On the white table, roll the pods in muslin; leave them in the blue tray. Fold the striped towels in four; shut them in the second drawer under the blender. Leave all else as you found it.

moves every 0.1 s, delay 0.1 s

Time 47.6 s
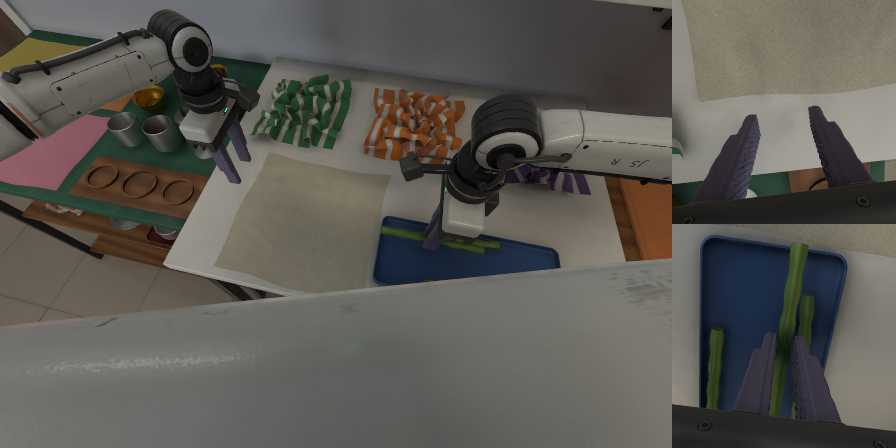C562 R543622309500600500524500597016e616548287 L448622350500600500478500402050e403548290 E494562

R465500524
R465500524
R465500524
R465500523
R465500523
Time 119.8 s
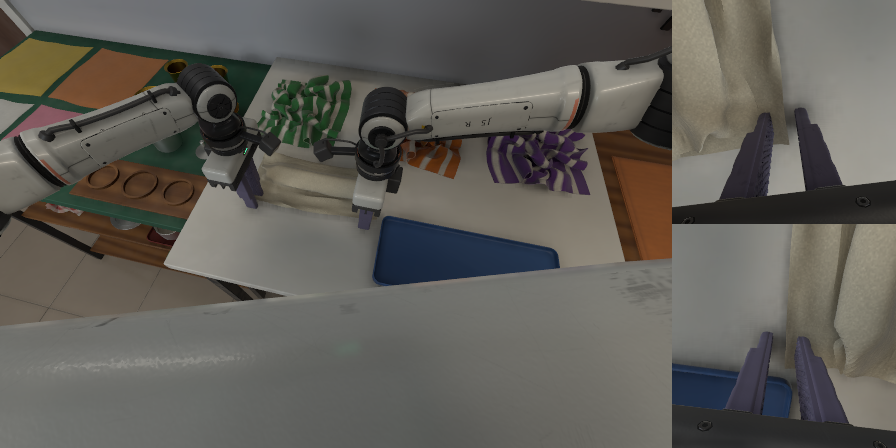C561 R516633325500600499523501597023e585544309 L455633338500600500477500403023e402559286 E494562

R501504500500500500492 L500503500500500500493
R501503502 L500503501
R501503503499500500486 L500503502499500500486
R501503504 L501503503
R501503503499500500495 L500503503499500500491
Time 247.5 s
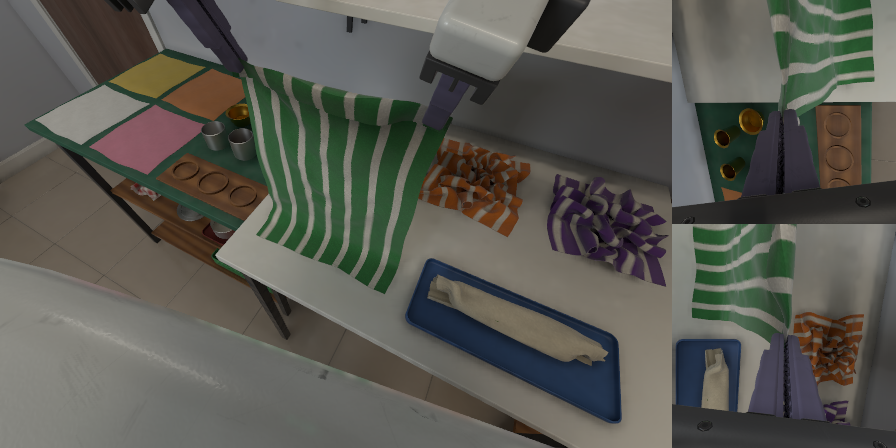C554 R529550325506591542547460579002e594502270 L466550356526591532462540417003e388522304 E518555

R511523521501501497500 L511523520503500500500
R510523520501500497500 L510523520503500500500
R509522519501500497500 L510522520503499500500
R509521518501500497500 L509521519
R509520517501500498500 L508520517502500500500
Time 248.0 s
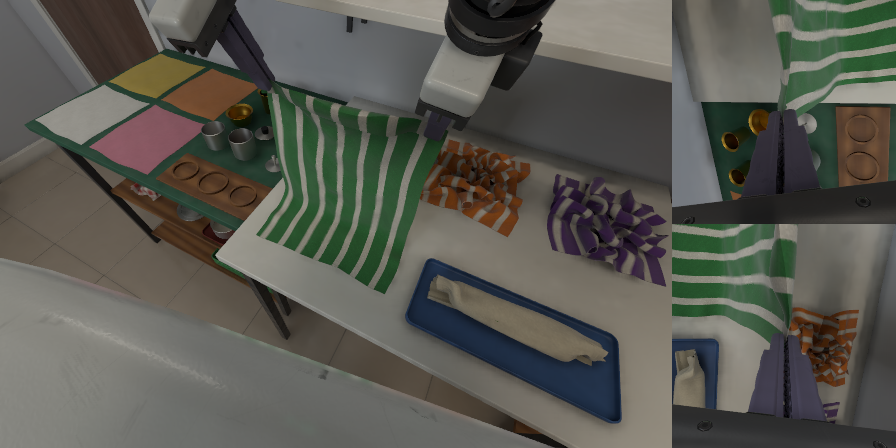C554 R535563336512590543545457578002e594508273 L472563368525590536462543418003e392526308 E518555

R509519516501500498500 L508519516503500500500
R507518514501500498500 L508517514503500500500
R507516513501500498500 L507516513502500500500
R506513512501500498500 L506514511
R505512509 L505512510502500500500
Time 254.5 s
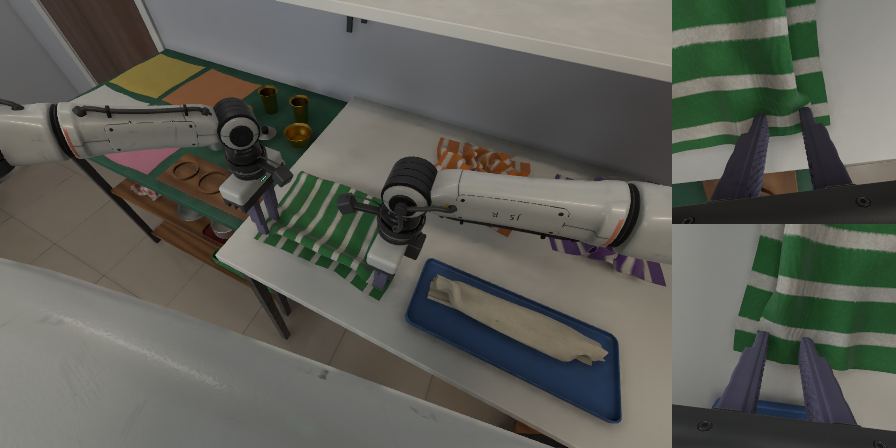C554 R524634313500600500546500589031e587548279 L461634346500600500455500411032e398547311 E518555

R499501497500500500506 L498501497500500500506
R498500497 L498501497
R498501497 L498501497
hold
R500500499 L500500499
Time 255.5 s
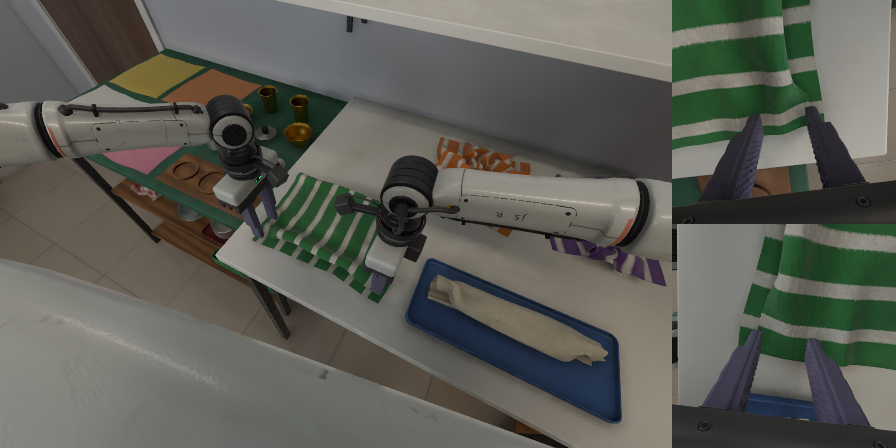C554 R523631311500600500546500589044e588546279 L460631344500600500455500411044e396546309 E518555

R500490500 L501490500
R500494500 L500494500
hold
hold
hold
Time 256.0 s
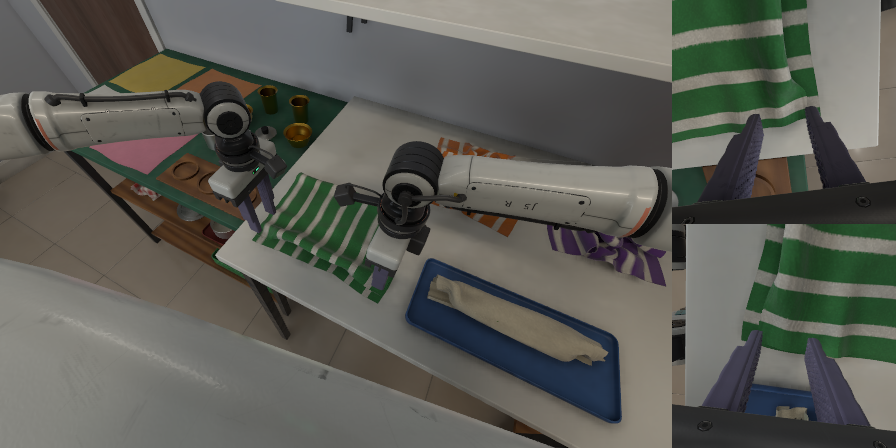C554 R523627311500600500546500589044e589544279 L460627344500600500455500411044e395544309 E518555

hold
hold
L501500501
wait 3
R498502498500499500493 L500502498500500500493
R496505497501499500481 L501505496501500500481
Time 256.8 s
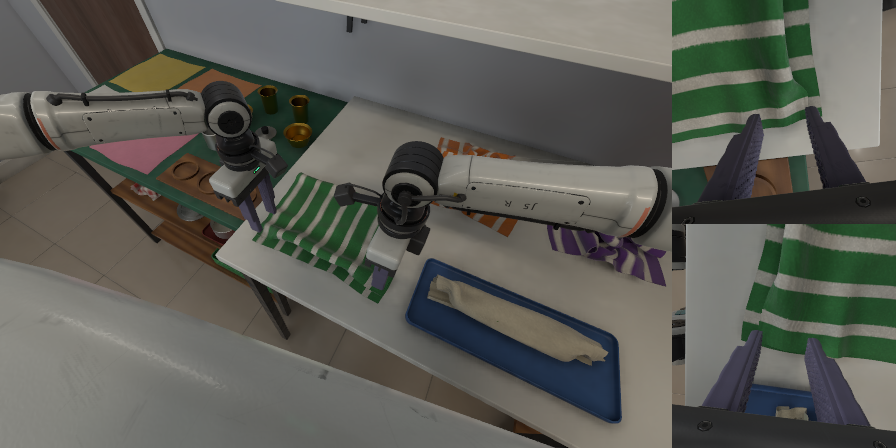C554 R523627311500600500546500589044e589544279 L460627344500600500455500411044e395544309 E518555

R496507496501500499500 L501508495
R496508496501500499472 L500509495502500499472
R497510497502500499500 L500510496
R498510498 L500510498501500499500
R500509500 L500509499
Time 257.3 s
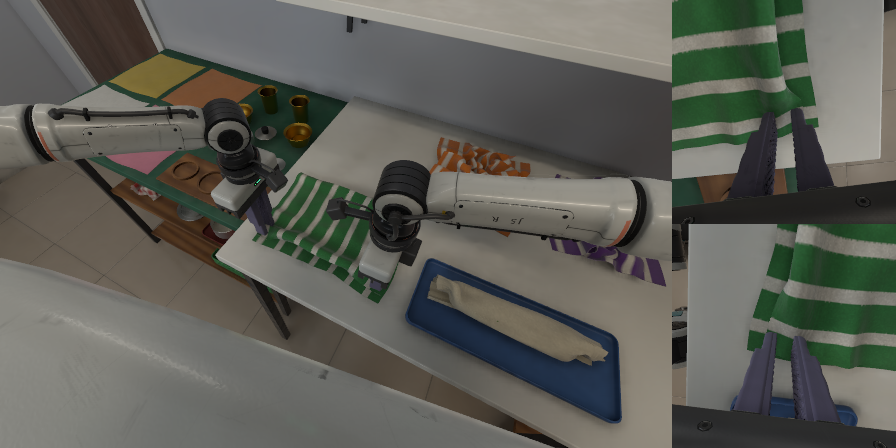C554 R521631309502600503545497589016e587546279 L461631342501600502455503411016e394546308 E518555

R501508501 L500508500
R500505500 L500505500
hold
R501500498 L498501500
R503500498 L497501501
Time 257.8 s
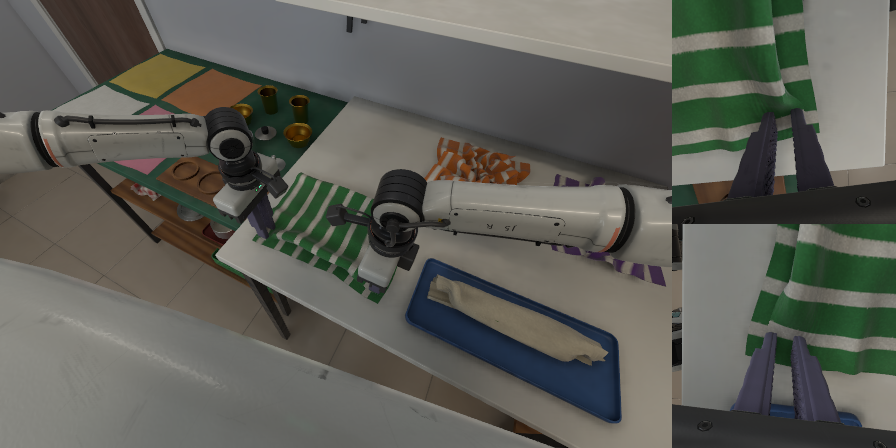C554 R521634309502600503545497589016e586548279 L461634342502600503455503411016e394547308 E518555

R504500498 L496500501
R504500498 L495501502
R503500497 L495501502
R503500497 L495500501
L497501501
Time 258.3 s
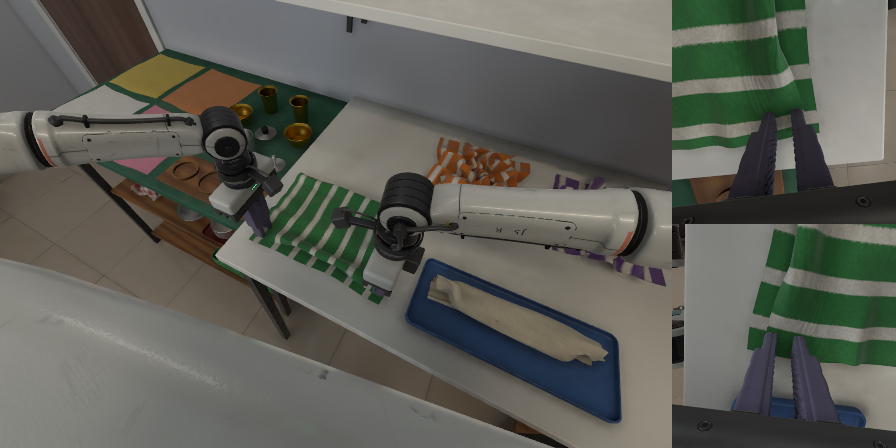C554 R523634308502600503545497589016e588547278 L458634342502600503455503411016e393547307 E518555

L499500501
R500496500 L500496500
R500492500 L500492500e500494501
R500488500 L501488500
R500487500 L501487500
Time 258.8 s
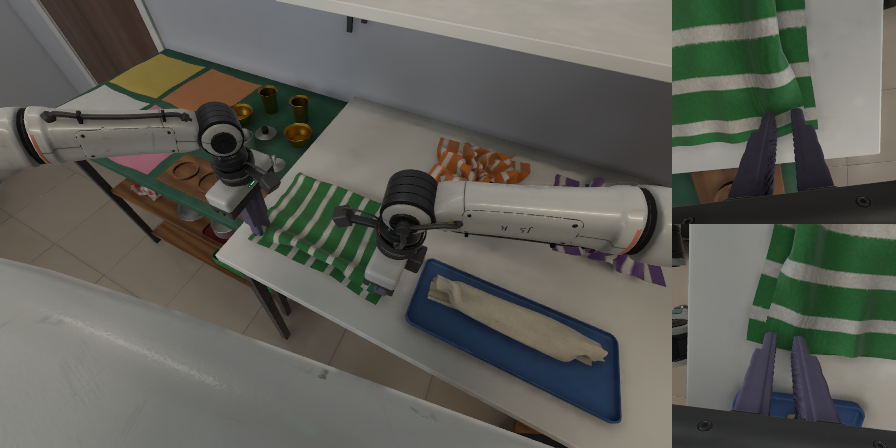C554 R523632307502600503545497589016e589547278 L458632342502600503455503411016e392546307 E518555

R500488500 L500488500
R500490500 L500490500
hold
hold
R500500501 L500500500
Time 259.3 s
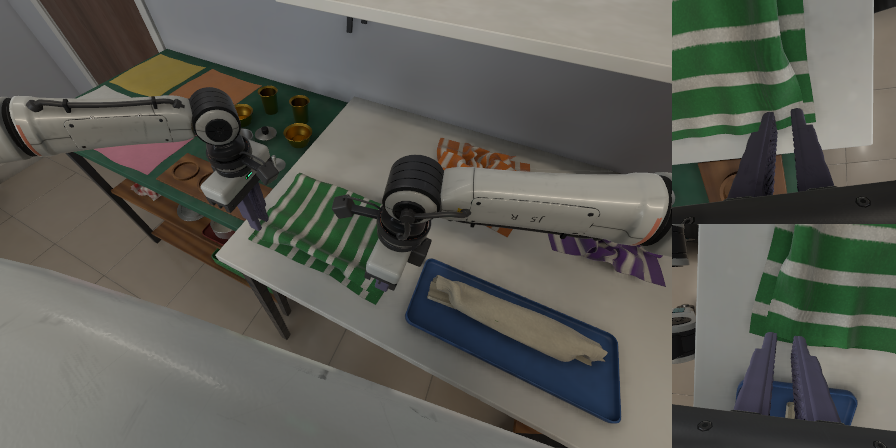C554 R523627307502600503545497589016e590544278 L458627342502600503455503411016e392544307 E518555

hold
R501499500501500500503 L500499500
R503493499503499499500 L501496498501500500500
R505485499506499497506 L502493496502499500503
R507480498508499495500 L502490495502498499500
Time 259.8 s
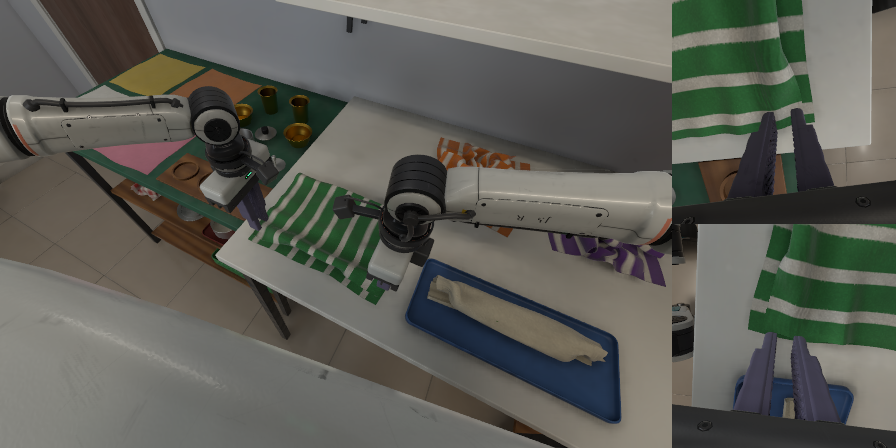C554 R524625307503600506544493589019e591543278 L458626342502600504455504411016e391543306 E518555

R510478498509498495505 L503488494502498498504
R513477498510498495500 L503487492502498499500
R515477499511498494505 L503486491502498499500
R517480499512498493500 L504485491502498498500
R519483498512498492503e505483497 L504484491502497498504
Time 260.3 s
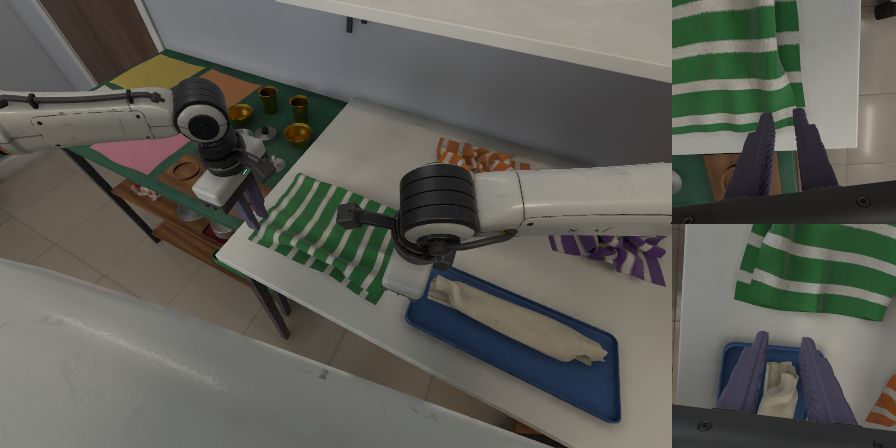C554 R531612307513596526539471587032e594534277 L460619338504600508459509409020e389541304 E518555

R522485499512498492500e505483496 L504484490502497498500
R525485500513498491503 L504484490502497499500
R527487500512498491500 L504484490502497499500
R528489500512498492503 L504484491503498498504
R530490501511498492500 L503485491503498498500
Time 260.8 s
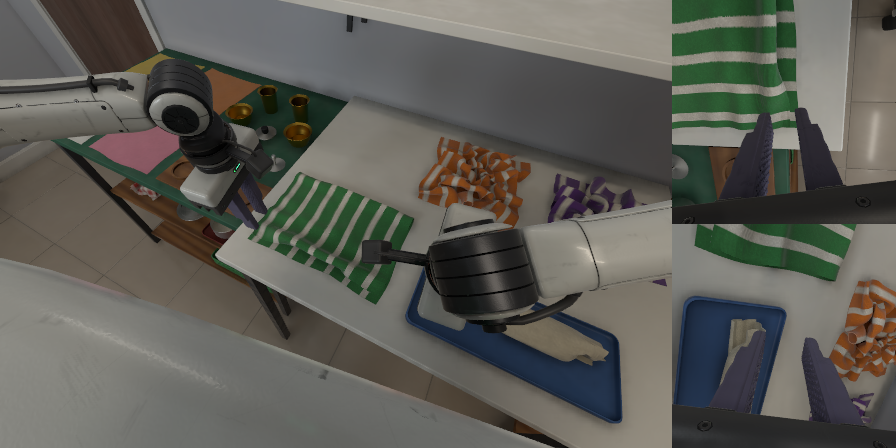C554 R544603306525583549529445578041e598525274 L462609332507599513464515408028e386539302 E518555

R530492501511498492500 L504485491502497499500e498493499
R528494502510498493500 L504486492501498499500e499491500
R526496502509498494504 L503489493501498499500e498494499
R524498502507499495500 L502491494501498499500e497499498
R519499501506499496500 L502492495501499499503
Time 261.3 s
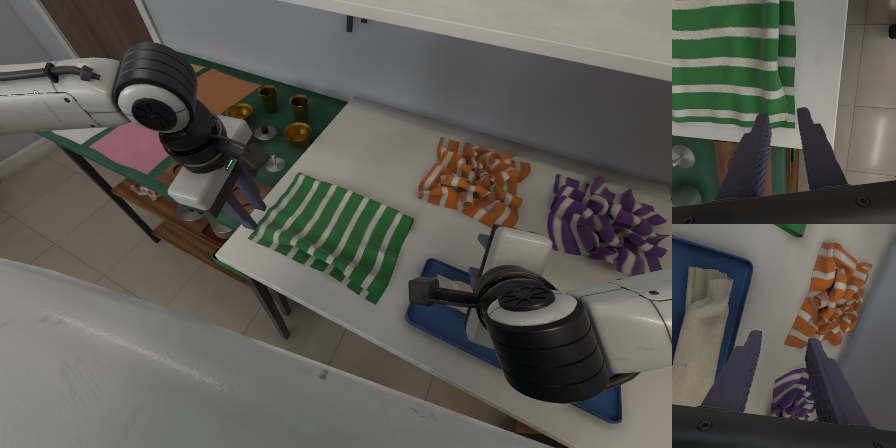C554 R560600307533568565518428567045e605523268 L464601328509598518469520407028e384535301 E518555

R511500500504500497500 L501496497
hold
hold
hold
R500500500
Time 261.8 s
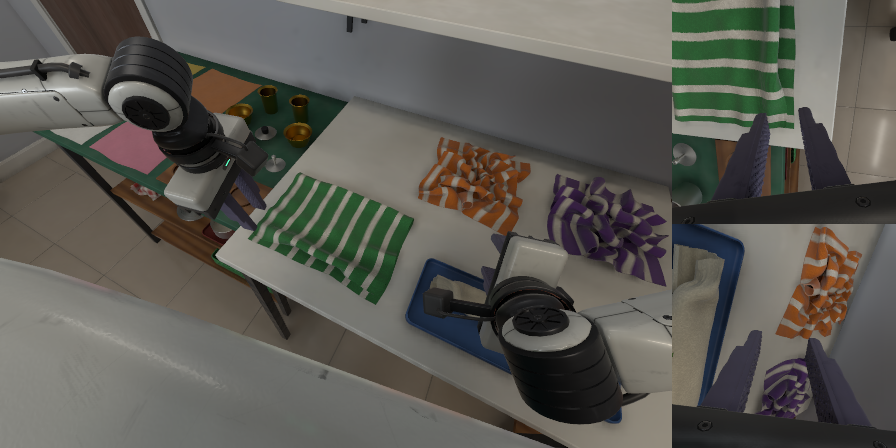C554 R564600307535564568515424563045e607523267 L464600327509598518470520407031e384536300 E518555

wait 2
B500500501
B499500506
B497500512
B495500518
L500499500 B494500524
L499499500 B493500530
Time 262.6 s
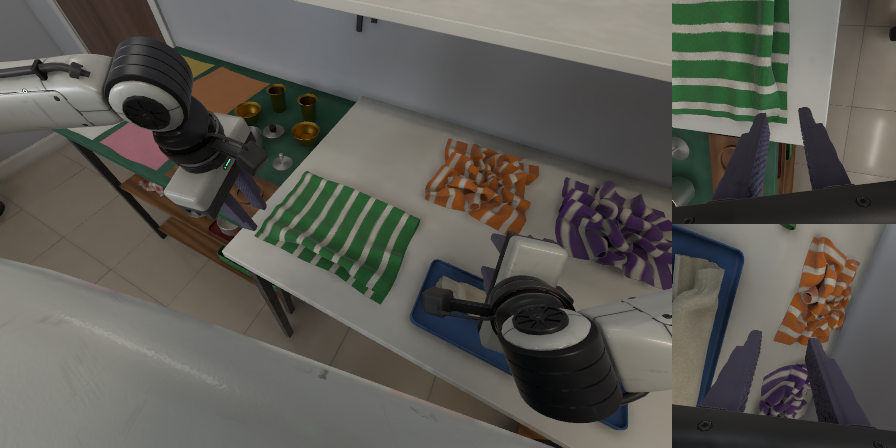C554 R564600307535564568515424563045e607523267 L464600327509598518470520407031e384536300 E518555

R499500501500499500500 L499500500 B491500536
B489499541
B488499546
B487499551
B486500556
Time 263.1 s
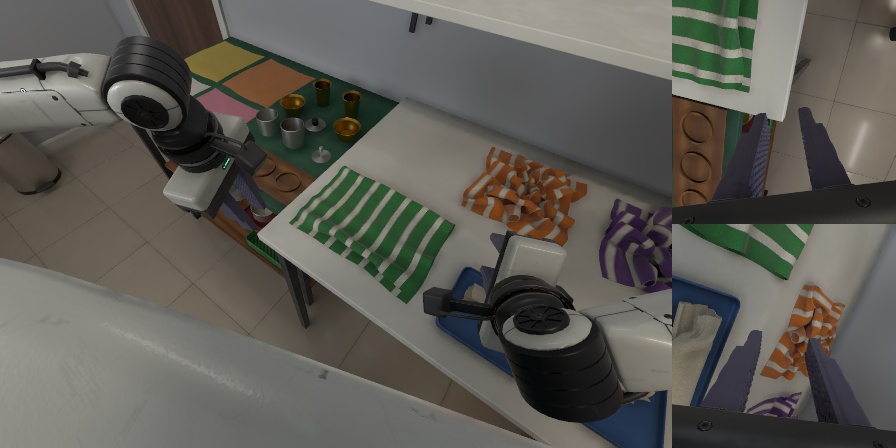C554 R563600307534564569515424564045e607523267 L464600327509598518470520407031e384536300 E518555

B484500561
B483499565
B482498568
R500500500 B482498571
L499500500 B481499574
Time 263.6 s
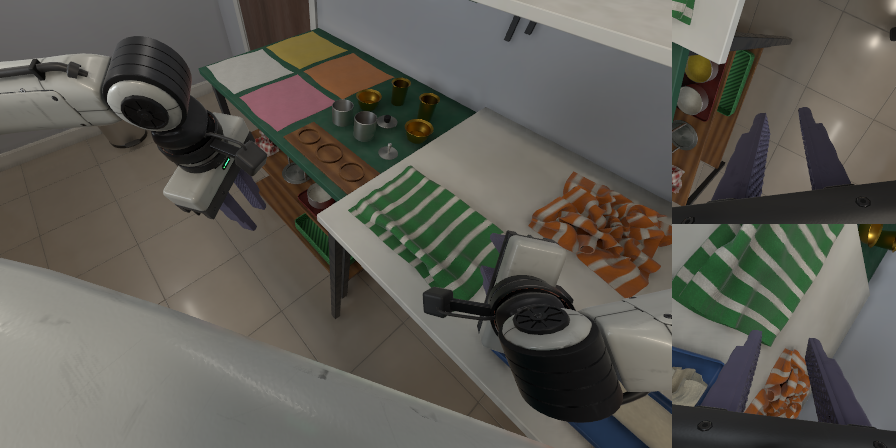C554 R563600307534564569515424564045e608523266 L464600327509598518470520407031e384536300 E518555

L499500500 B481499577
B480499579
R500500500 L500500500501499500500 B479498580
B479498581
L500500499 B479498583
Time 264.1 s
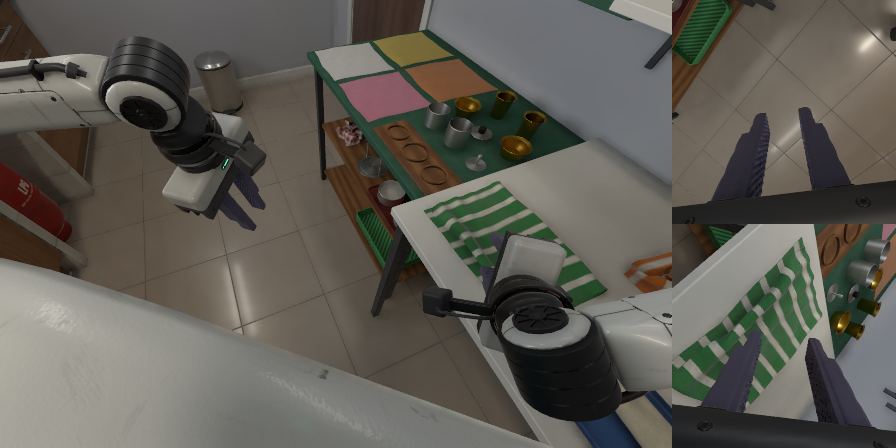C554 R563600307534564569515424564045e607523266 L464600327509598519470521407031e384536300 E518555

B479499583
B479499582
B479498581
B479498581
B480498579
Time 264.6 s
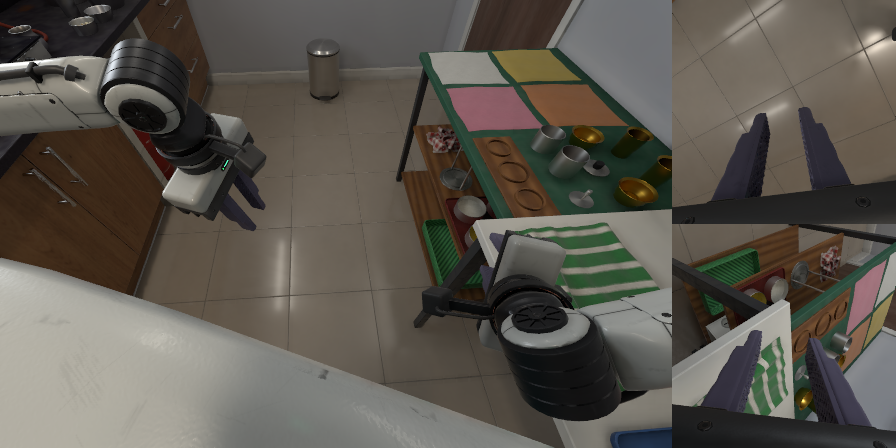C554 R563600308534564569515424564045e608523267 L464600327509598519470521407031e384536300 E518555

B481499577
B481499574
B482499571
B483499568
B483499565
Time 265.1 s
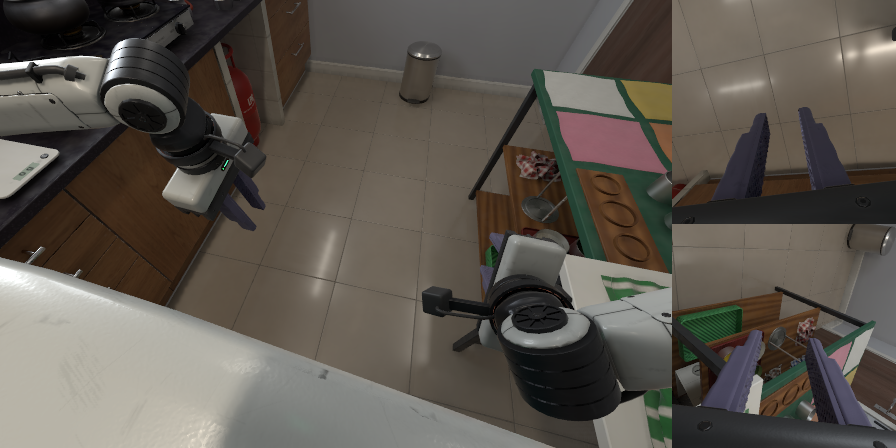C554 R563600308534564569515424564045e607523267 L464600327509598519470521407031e384536300 E518555

B484499561
B486499556
L501500500 B487499551
R501500500 B488500546
B490500541
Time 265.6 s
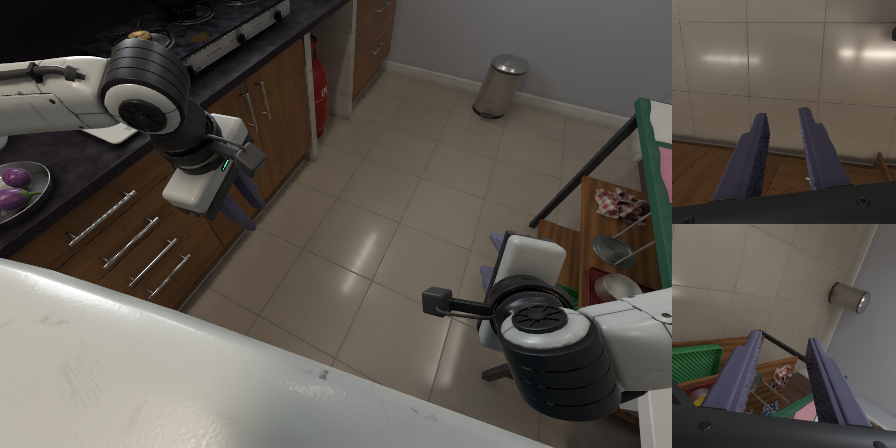C554 R563600308534564569515424564045e607523267 L464600327509598519470521407031e384536300 E518555

B491500536
L501500501 B492499530
B494500524
B495500518
R501501500 L501500501499501500500 B497500512
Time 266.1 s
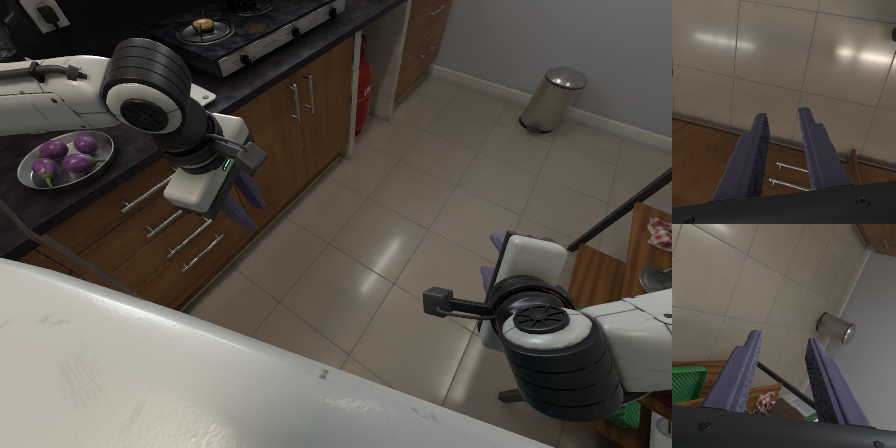C554 R563600308534564569515424563045e607523267 L464600327509598519470521407031e383536299 E518555

L501500500 B499500506
B501500504
R500500500 B503500508
B506500516
B509500524
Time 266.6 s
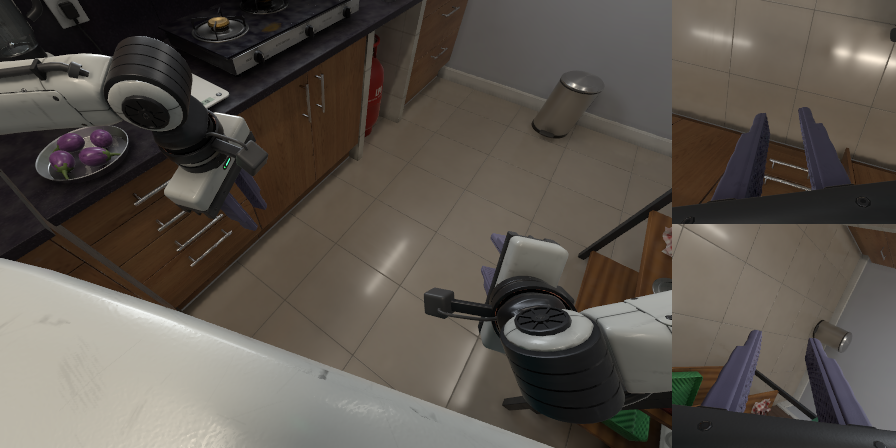C554 R564600307534564569515424564045e608523266 L464600327509598518470521407031e384536300 E518555

L499500500 B512500532
B515501540
R499500501 B518501547
B520501553
B522501559
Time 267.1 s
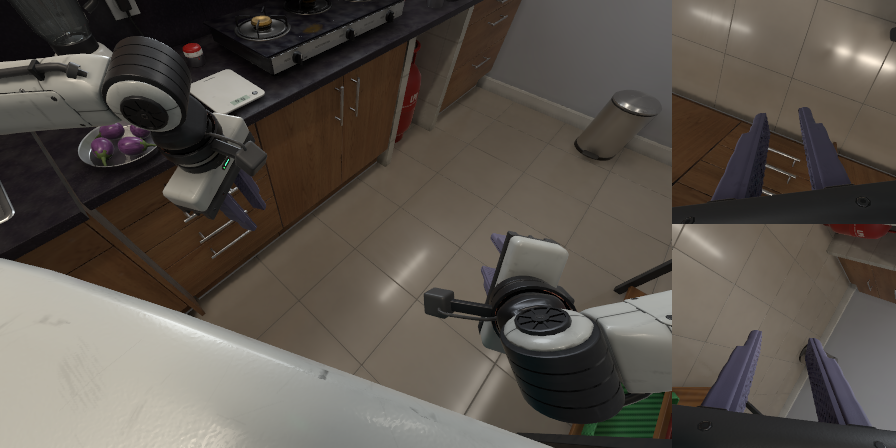C554 R564600307534564569515424563045e608523267 L464600327509598519470521407031e384536300 E518555

L499500500 B524501564
B526502569
B528502572
L500501500500499500500 B529502575
B529502578
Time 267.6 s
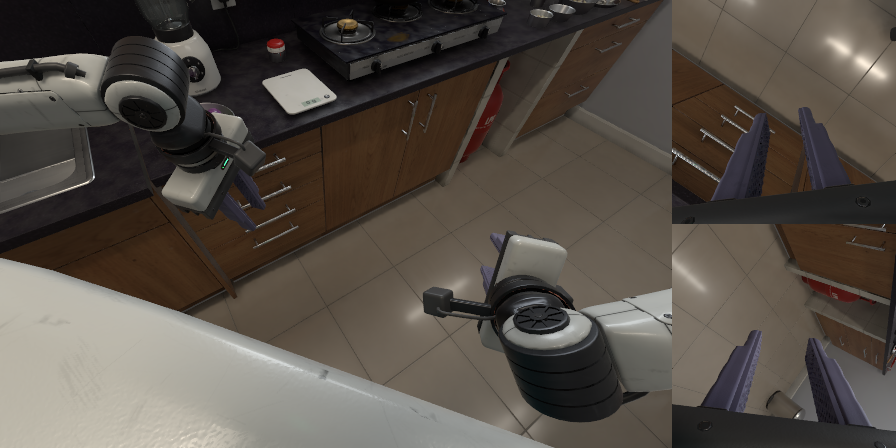C554 R563600307534564569515424564045e608523266 L464600327510598519470521407031e384536300 E518555

R499500500 B530502580
L499500500 B530502580
B530502580
B530502579
B530502577
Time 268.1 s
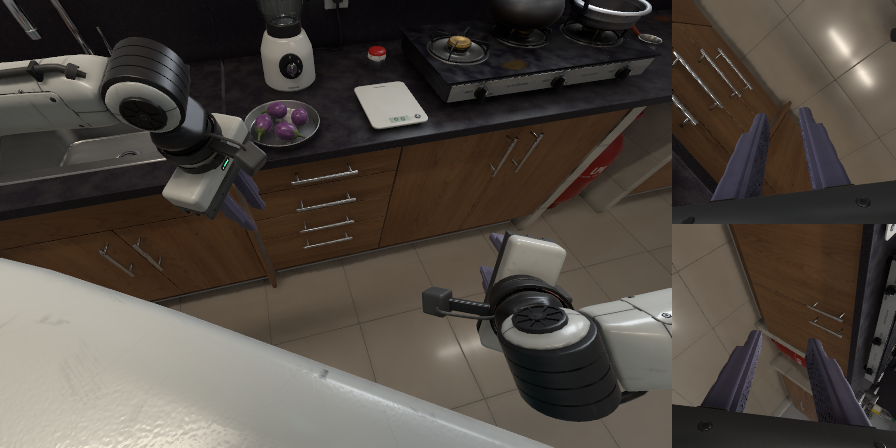C554 R563600308534564569515424564045e607523267 L464600327509598519470521407031e384536300 E518555

B528502574
B527502571
B525502567
B523502562
B521501556
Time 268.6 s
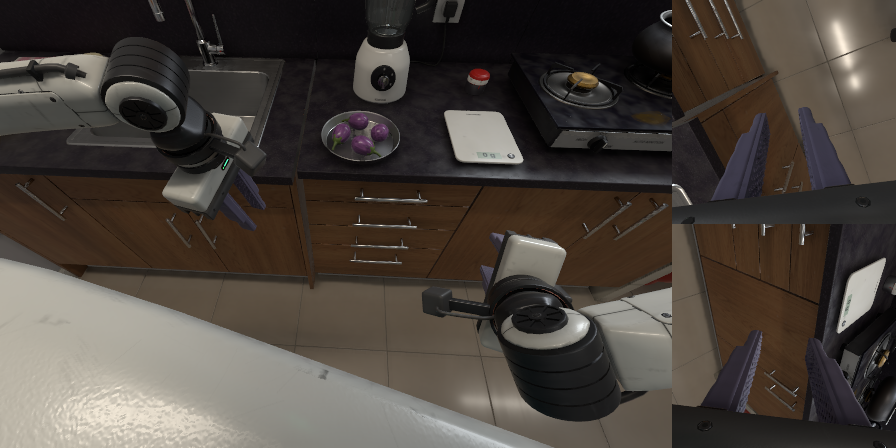C554 R563600307534564569515424564045e607523267 L464600327509598519470521407031e384536300 E518555

B519501550
R501500499500500500500 B517501544
B514500537
L501500500 B511500529
B508500521
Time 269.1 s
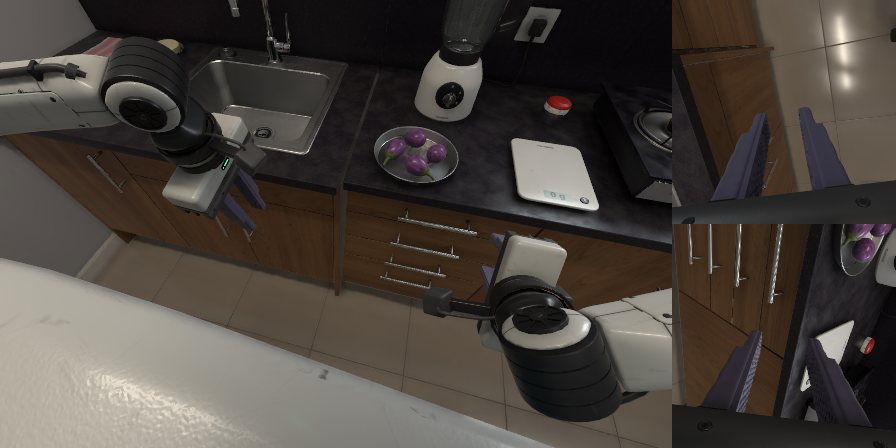C554 R564600307534564568515424564045e608523266 L464600327510598519470521407031e384536300 E518555

B505500514
R501499500 L500500500500501500500
R501499499
hold
hold
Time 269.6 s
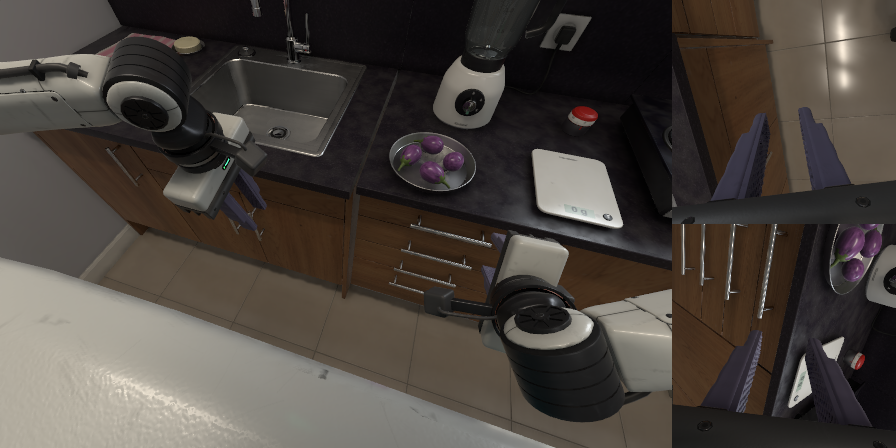C554 R564600307534564569515424564045e608523266 L464600327510598519470521407031e384536300 E518555

hold
E493498
E470490
E440479
E415470
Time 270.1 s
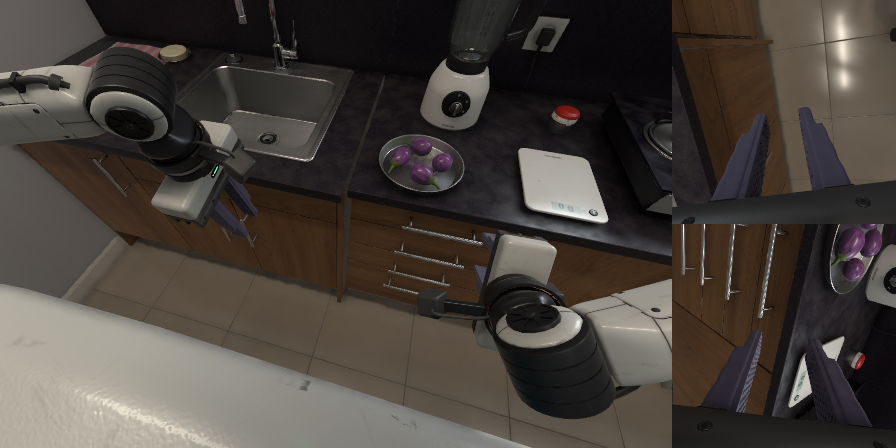C553 R558600311529564571510424565045e605524273 L458600324508598519476521405031e379536292 E514554

E407467
E421472
E451482
hold
hold
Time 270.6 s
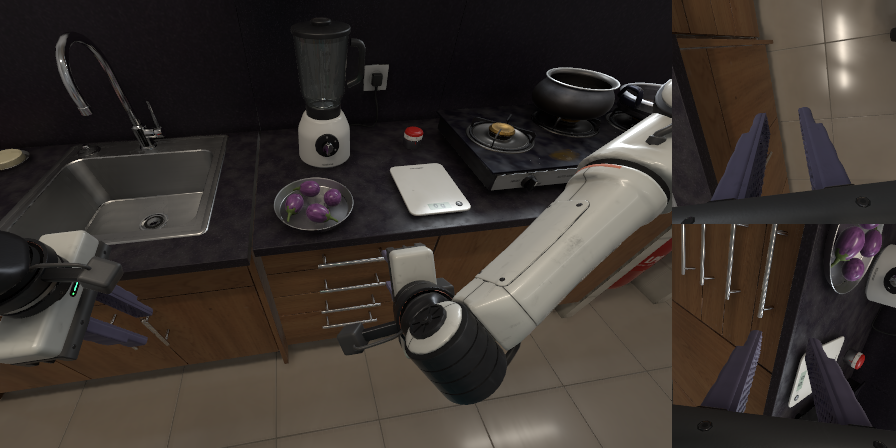C545 R523603326499564577484424563045e581526310 L425603298500598521515521403031e366539238 E491545

hold
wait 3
R500501500 L500501500
R500505500e500505500 L500505500e500505500
R500512500e500512500 L500512500e500513500
R500520500e500519500 L500520500e500519500
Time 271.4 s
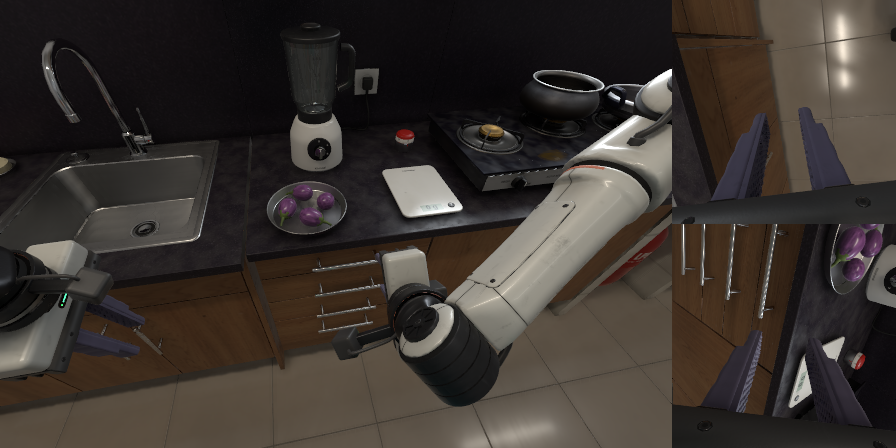C544 R521603326498564577483424563045e580527311 L424603297500598521517521404031e366539235 E490545

R500525500e499524501 L500525500e500522500
R500522500e499522501 L500522500e500520500
R500517500e500516500 L500517500e500516500
R500518500e500518500 L500518500e500518500
R500517500e500518500 L500517500e499518500
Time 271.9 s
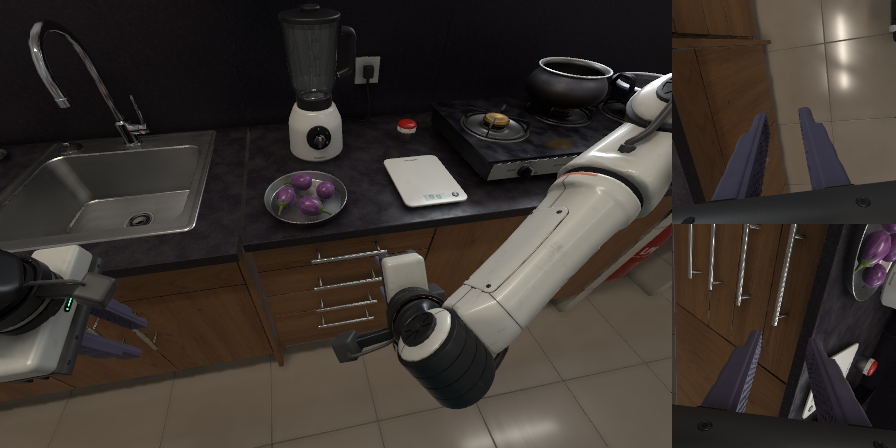C544 R522605326498564577483424563045e579528311 L424605297500598521517521404031e366540235 E490545

R500517500e500517500 L500517500e500517500
R500517500e500517500 L500517500e500517500
R500514500e501515499 L500514500e500516500
R500507500e502509499 L500507500e500512500
hold
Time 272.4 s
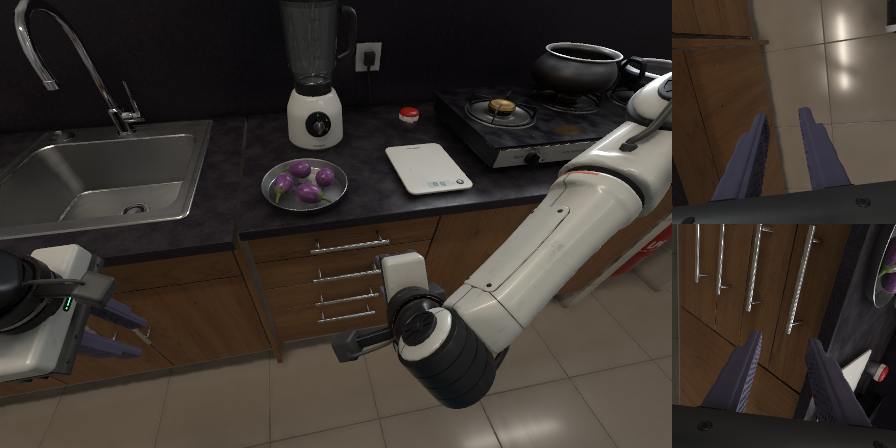C544 R522604326498564577483424563045e579527311 L425604297500598521517521404031e366539235 E490545

R500500500
L500501500
hold
hold
R499507502
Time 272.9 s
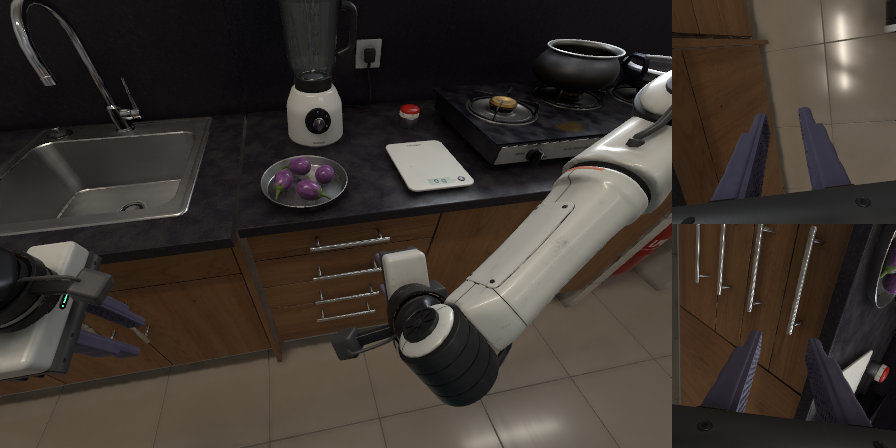C544 R521603326498564577483424563045e580527311 L424604297500598521517521404031e366539235 E490545

R497517505501501500497
R496524508502502500500
R495528510502502500500
R494531512502503500500
R493534514502503500500
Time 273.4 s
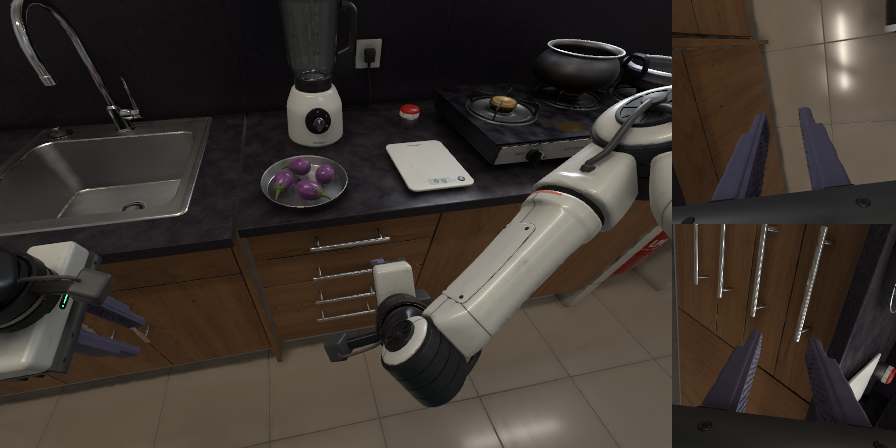C544 R520613330500562578484423562045e575535312 L424604297500598521517521404031e366539235 E490545

R492535516502503500496
R492536517502503500494
R492536518503503500500e481523499
R492535520503503500500
R490533521503503499500
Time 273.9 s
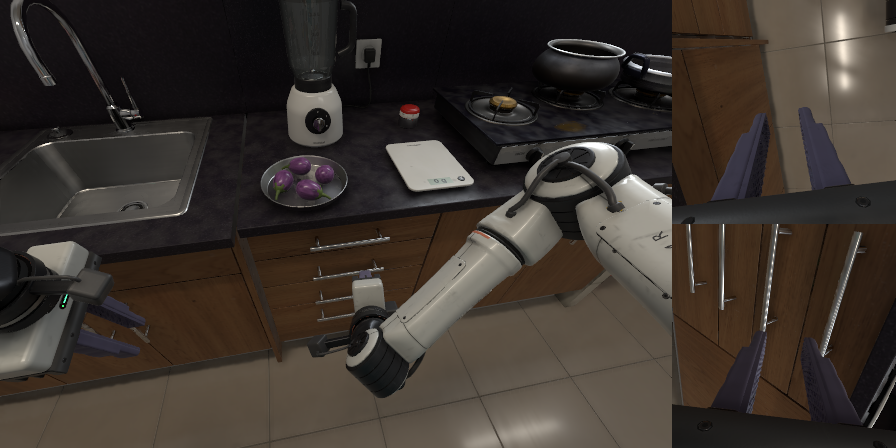C544 R516633339506558581488420559036e565549313 L424603297500598521517521404031e366539235 E490545

R490532521505504498500
R491529521506505498500
R491526521505505499497
R492523520505504499500
R492521518504503498496
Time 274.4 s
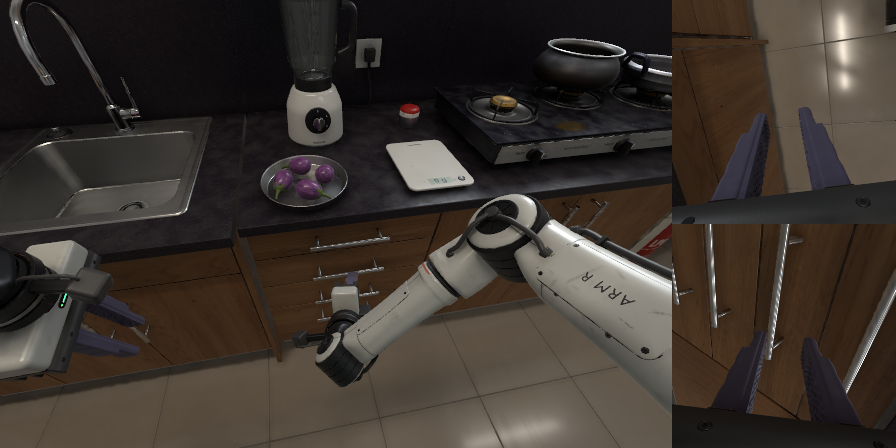C544 R510650351515550585491415552036e552564308 L424603297500598521517521404031e366539235 E490545

R493517516503503498500
R495514514503503499500
R497509509
R498503503501500500500
hold
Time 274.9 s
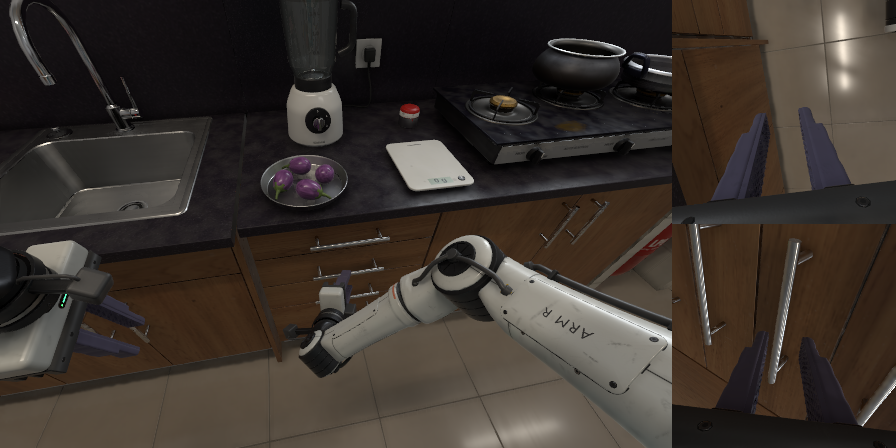C544 R507659359521544587491412546032e543573302 L425603297500598521517521404031e366539235 E490545

R500500500
hold
R501503503
R502506507500500500497
R503509510
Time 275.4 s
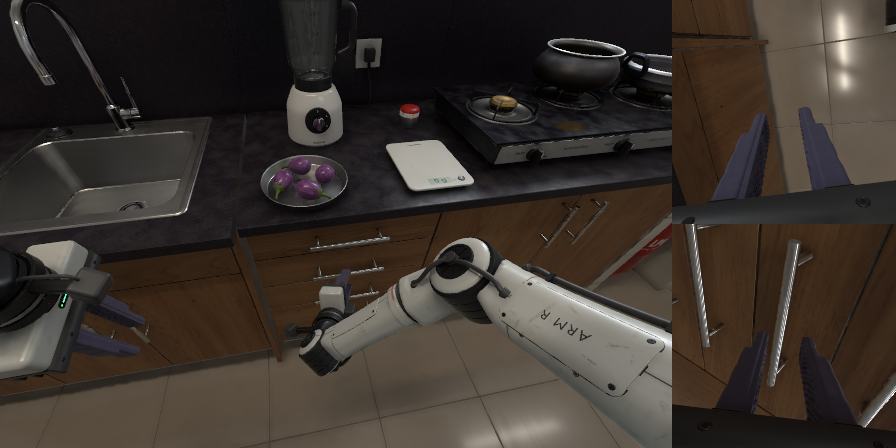C544 R507659361522543588491412546032e543574302 L424603297500598521517521404031e366539235 E490545

R503511513499500501500
R503511515
R503509516
R503508514
R503506512
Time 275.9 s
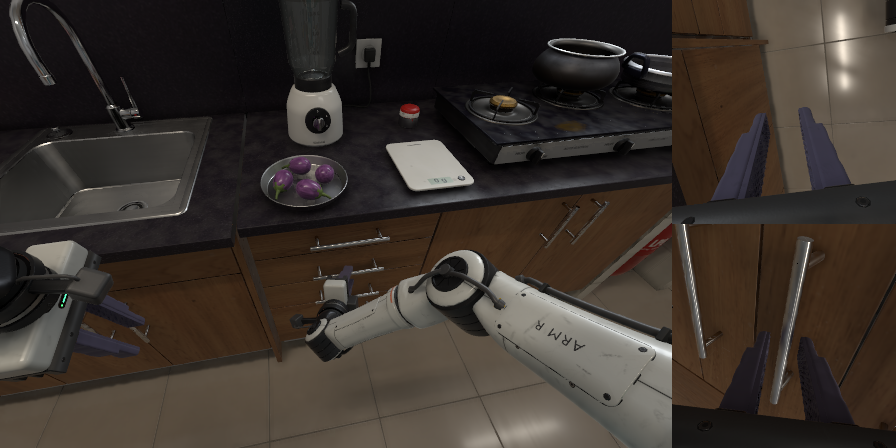C544 R509665369521544587492412546029e542578299 L424603297500598521517521404031e366539235 E490545

R502503508
R501501503
hold
R500500500500500500471
hold
hold
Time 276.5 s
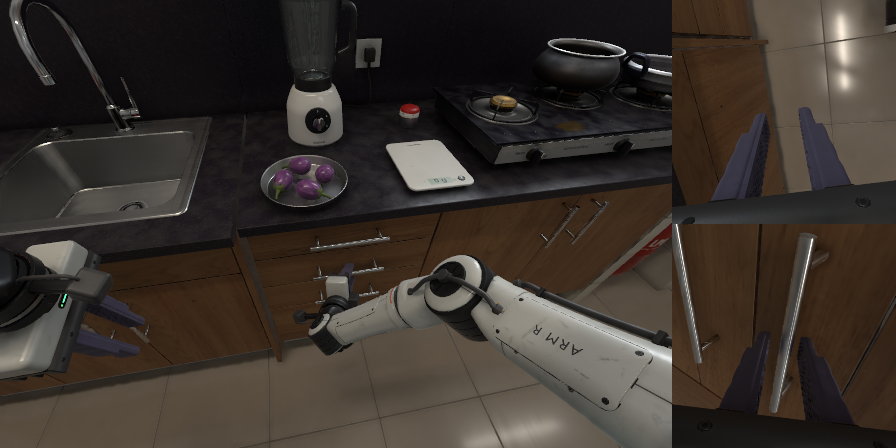C544 R510666371521544587492412547029e541578298 L424603297500598521517521404031e366539235 E490545

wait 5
R500501499
hold
hold
R500501497
R501501493
R502501488
R503501483
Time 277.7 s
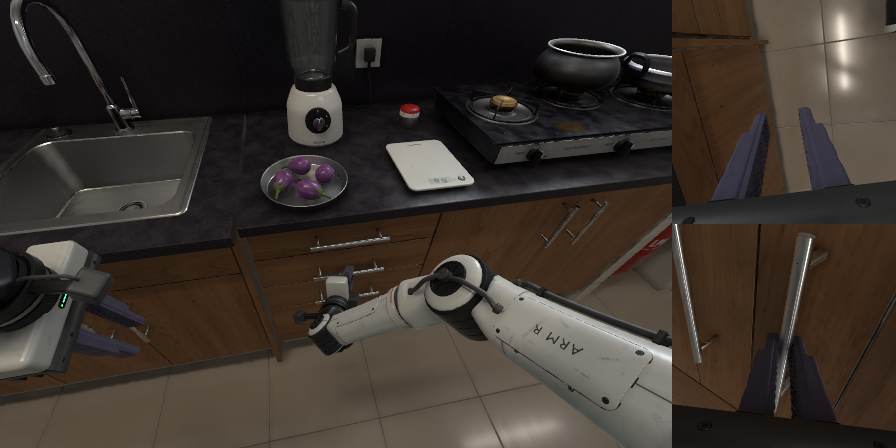C545 R510666371521544587492412546012e542578298 L425603296500598521517521404031e366539235 E490545

R504501477
R505501473
R505501475
R505501479
R505501479
